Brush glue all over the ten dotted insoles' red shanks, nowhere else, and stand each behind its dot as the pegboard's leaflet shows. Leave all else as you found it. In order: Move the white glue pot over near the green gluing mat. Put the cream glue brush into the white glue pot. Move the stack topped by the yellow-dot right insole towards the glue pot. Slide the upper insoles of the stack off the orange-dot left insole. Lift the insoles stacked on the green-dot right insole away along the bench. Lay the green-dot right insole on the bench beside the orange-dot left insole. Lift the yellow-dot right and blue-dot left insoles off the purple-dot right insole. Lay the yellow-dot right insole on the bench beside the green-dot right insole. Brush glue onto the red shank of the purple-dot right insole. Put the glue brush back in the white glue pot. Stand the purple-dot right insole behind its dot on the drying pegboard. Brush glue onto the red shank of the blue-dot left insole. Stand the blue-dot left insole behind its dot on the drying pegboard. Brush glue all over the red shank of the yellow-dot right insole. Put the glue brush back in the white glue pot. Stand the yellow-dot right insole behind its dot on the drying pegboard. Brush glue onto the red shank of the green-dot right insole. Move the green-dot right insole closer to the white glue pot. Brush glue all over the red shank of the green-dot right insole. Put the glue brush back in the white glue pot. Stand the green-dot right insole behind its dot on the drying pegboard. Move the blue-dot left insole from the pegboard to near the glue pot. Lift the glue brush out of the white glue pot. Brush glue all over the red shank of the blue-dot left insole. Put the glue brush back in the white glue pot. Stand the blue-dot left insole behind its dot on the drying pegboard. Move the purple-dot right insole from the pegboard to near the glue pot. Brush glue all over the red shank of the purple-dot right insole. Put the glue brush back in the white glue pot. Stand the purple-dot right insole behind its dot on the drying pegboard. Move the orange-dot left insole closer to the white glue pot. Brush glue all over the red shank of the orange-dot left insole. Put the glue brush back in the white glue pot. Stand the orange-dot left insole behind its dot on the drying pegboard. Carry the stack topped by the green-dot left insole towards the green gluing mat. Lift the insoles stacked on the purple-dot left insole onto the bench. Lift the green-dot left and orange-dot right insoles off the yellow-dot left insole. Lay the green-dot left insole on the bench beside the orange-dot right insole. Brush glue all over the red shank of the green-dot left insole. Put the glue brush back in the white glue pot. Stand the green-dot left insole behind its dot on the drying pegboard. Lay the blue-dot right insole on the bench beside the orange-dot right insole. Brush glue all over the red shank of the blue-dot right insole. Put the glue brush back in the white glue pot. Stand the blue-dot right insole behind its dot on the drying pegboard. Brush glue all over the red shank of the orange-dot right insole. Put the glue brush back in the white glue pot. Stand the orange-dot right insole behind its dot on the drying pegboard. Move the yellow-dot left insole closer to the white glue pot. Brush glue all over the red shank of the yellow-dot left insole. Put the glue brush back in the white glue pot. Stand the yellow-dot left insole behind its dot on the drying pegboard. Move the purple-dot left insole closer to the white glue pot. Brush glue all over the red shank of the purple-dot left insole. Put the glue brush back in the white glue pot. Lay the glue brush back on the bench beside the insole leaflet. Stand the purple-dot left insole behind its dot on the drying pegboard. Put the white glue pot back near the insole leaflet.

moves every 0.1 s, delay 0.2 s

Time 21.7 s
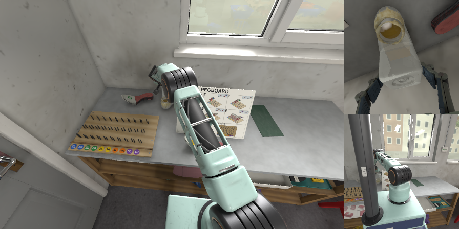C549 R497662451519577561405500530094e510569334 E506549

R500500500500500500490
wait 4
R500492500
R500484500
R500474500
R500470499
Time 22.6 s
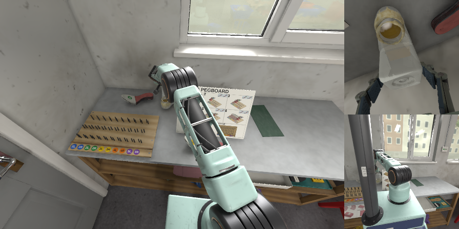C549 R497662451519577561405500530093e510568334 E506549

R501467496
R502465491
R503458485
R503451481e509460481
